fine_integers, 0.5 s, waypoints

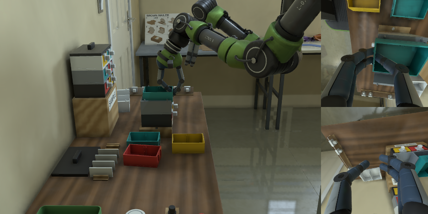R 407 -424 217, 24 0 -97, 2 100 0, 22, tips 0 -20 145, 12 19 146, -12 19 146. L 476 -209 159, -7 1 -100, 100 -2 -7, 0, tips 0 7 144, 12 -7 146, -12 -7 146. Base. Camera 449 987 542, 6 -94 -35, -100 -5 -3
40690,-42437,21668,321,28951,9,2163,0,-1998,14503,1151,1895,14627,-1152,1856,14613,47594,-20946,15883,-22030,-21520,681,0,0,694,14380,1151,-689,14579,-1152,-665,14587,0,0,0

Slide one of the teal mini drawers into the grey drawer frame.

40697,-42441,21663,320,28950,2,2181,0,-1960,14487,1151,1845,14619,-1151,1867,14608,47612,-20929,12916,-22038,-21522,682,0,0,-1989,12601,1151,1725,13169,-1151,1711,13198,-1,10,1
